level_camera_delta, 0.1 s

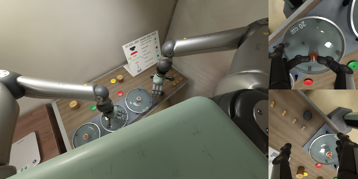R 163 578 368, -1 100 0, -13 0 -99, 126, tips 0 -74 145, 23 74 146, 0 73 147, -23 75 146. L -149 658 163, 0 100 0, -100 0 4, 14, tips 0 18 127, 23 -85 142, 0 -14 127, -23 -85 143. Base. Camera 734, 0 86 51, 100 0 0

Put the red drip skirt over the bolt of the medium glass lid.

R492501500500501500500t500503500i500496500m500496500r500496500 L500497500500500500508t500505502i500482488m500493503r500481486 B500500500
